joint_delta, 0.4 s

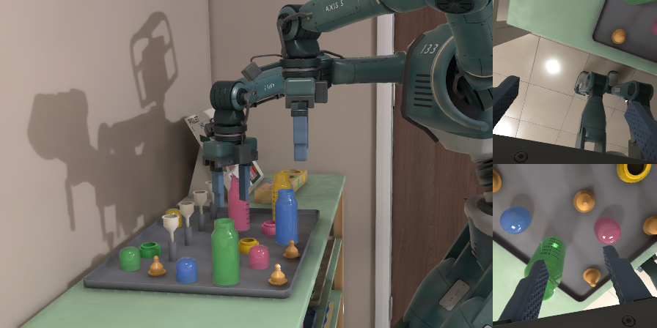R joints 91 -11 -99 49 -84 83 -80, 517 101 162, 1 0 -100, -64 -77 0, 58. L joints -30 123 39 121 116 -79 48, 367 274 293, 0 0 -100, 0 -100 0, 110. Torso joints 388. Base. Camera 331 1340 468, 12 -98 -19, -99 -12 -3

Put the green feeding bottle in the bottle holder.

R501504500507499498503500 L500502501501501500502500 B528509567
